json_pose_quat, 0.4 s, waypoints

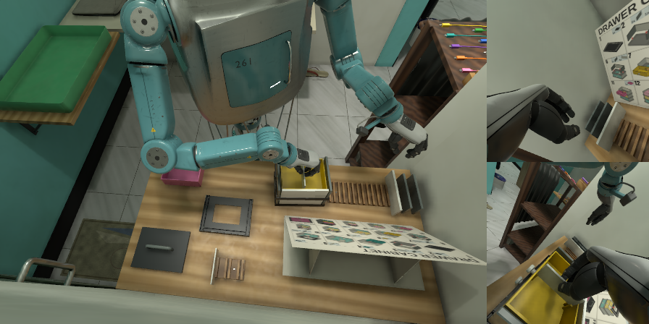R 363 43 145, 3 6 -100, 40 91 6, 0, tips 15 40 124, 21 54 125, 4 54 125. L 458 309 214, 17 19 -97, -77 -58 -25, 16, tips 15 -31 124, 21 -62 125, 4 -62 125. Base. Camera 635 -239 878, -46 14 -88, 40 91 -6
{"right": {"position": [0.363, 0.043, 0.145], "rotation": [0.009, 0.207, 0.978, 0.030], "gripper": 0.000, "thumb": [0.015, 0.040, 0.124], "index": [0.021, 0.054, 0.125], "middle": [0.004, 0.054, 0.125]}, "left": {"position": [0.458, 0.309, 0.214], "rotation": [0.122, -0.889, 0.440, -0.033], "gripper": 0.016, "thumb": [0.015, -0.031, 0.124], "index": [0.021, -0.062, 0.125], "middle": [0.004, -0.062, 0.125]}, "base": [0.000, 0.000, 0.000]}

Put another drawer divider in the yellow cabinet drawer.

{"right": {"position": [0.363, 0.044, 0.134], "rotation": [0.010, 0.206, 0.978, 0.031], "thumb": [0.017, 0.055, 0.118], "index": [0.020, 0.045, 0.122], "middle": [0.005, 0.048, 0.123]}, "left": {"middle": [0.004, -0.063, 0.125]}}
